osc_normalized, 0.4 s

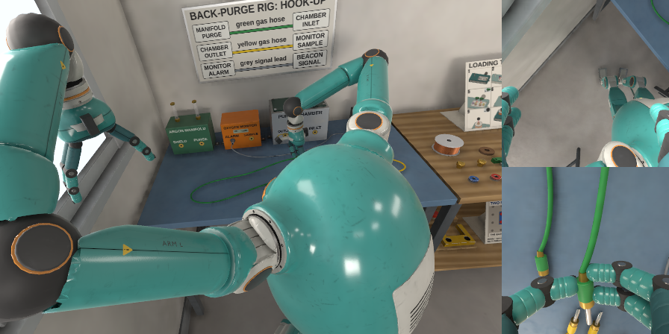R 330 -292 64, -4 -8 -100, 87 -49 0, 8, tips 0 -14 129, 12 9 131, -12 13 130. L 280 337 426, 0 0 -100, 0 -100 0, 126, tips 0 75 145, 12 -74 147, -12 -74 147. Base. Camera -210 389 723, 61 -49 -62, -68 -72 -10

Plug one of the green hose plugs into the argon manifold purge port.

[-0.002, 0.004, 0.003, 0.000, 0.000, 0.000, 1.00, 0.000, 0.000, 0.000, 0.000, 0.000, 0.000, 0.000, 0.000, 0.000, 0.000, 0.000, 0.000, 0.000, 0.000, 0.000, -1.00, 0.000, 0.000, 0.000, 0.000, 0.000, 0.000, 0.000, 0.000, 0.000, -0.010, 0.144, 0.274]
